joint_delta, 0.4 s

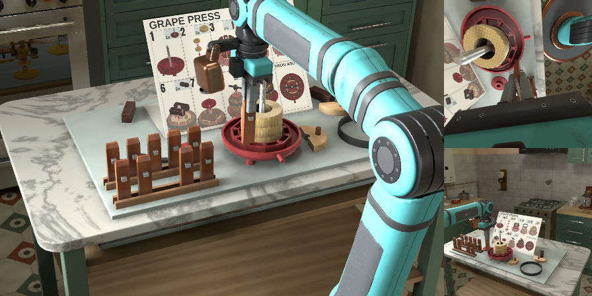R joints 12 -18 109 1 89 -90, 460 -79 168, 0 1 -100, -98 20 0, 10. Camera -651 798 914, 69 -50 -52, -58 -81 1

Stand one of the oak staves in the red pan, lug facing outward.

R578505508492487433490
